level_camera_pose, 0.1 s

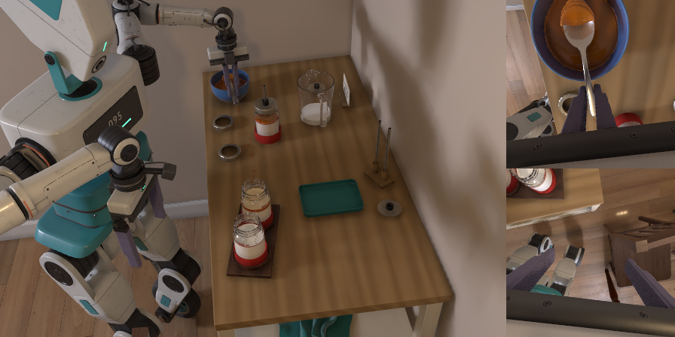R -299 901 788, 0 100 0, -25 0 -97, 128. L -152 1082 1574, 2 99 -13, 98 0 17, 13. Base. Camera 1163, -5 67 74, 100 8 0
R425725447500600500475500403128 L462771644502599487598500517013 B500500500

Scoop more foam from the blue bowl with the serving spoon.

L462770643501600498598500517000
